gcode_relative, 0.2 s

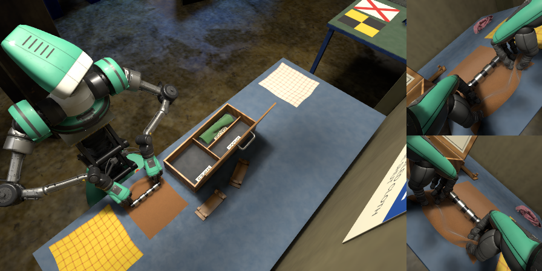R 467 -78 836, 1 10 -99, 96 27 4, 8, tips 15 26 124, 21 46 124, 4 51 125, -13 52 121, -28 50 109. L 467 62 836, 0 -11 -99, -96 28 -3, 16, tips 15 -19 124, 21 -47 124, 4 -54 126, -13 -48 122, -27 -49 109. Base. Camera 1047 -174 2069, -39 41 -82, 70 71 2

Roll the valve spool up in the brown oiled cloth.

T1 G91 G1 X0.1 Y0.4 Z0.2 A0.0 B0.0 C-0.2 S0.0
T1 M100 (thumb) 3.0 24.4 -13.1
T1 M100 (index) -2.0 -13.9 -7.8
T1 M100 (middle) 0.5 -8.2 -4.3
T1 M100 (ring) 0.0 -1.1 0.0
T1 M100 (little) -0.1 -0.9 -0.1
T2 G91 G1 X0.0 Y0.0 Z0.0 A0.0 B0.0 C0.0 S0.0
T2 M100 (thumb) 1.1 -19.9 -5.0
T2 M100 (index) -0.5 6.4 -2.4
T2 M100 (middle) -0.1 1.3 -1.4
